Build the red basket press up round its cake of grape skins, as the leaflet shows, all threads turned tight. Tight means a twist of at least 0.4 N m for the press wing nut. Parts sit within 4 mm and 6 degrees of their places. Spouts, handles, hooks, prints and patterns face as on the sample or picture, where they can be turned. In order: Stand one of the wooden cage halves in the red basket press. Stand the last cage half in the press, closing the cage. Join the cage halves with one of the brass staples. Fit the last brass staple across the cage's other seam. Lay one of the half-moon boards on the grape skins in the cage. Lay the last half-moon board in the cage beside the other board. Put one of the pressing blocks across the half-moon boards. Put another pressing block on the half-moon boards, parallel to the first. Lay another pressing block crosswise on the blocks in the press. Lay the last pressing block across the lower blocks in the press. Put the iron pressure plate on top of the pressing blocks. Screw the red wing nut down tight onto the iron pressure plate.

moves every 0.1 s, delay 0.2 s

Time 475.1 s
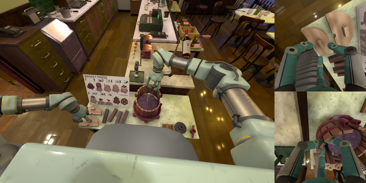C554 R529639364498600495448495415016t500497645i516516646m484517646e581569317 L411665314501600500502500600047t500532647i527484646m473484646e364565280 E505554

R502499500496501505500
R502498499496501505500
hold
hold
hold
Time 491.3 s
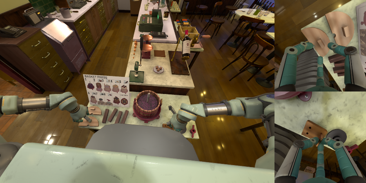C553 R560667301500600500600500491003t500487646i506505646m494505645e621576289 L411664315501600500502500600047t500532647i527484646m473484646e364565281 E505554

R500476499
R500467499
R500455500i483487487e508471502
R500444500e508465502
R499436500e507458503
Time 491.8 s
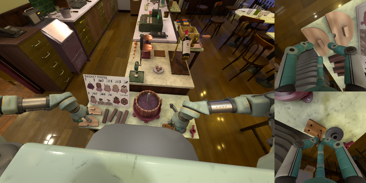C553 R560657301500600500600500490003t500487646i506505646m494505645e623570289 L411664315501600500502500600047t500532647i527484646m473484646e363565281 E505554

R493435501e502460507
R484436505e494461515
R470445511499500501500i484487488e479468527
R457457517
R446471521
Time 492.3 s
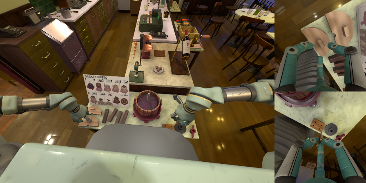C553 R555632303500600500600500490003t500487646i506505646m494505645e622554293 L411664315501600500502500600047t500532647i527484646m473484646e363565281 E505554

R440483524i482488487m516489489
R437491525500501501500
R436494525
R436495526
R437496527500500501500
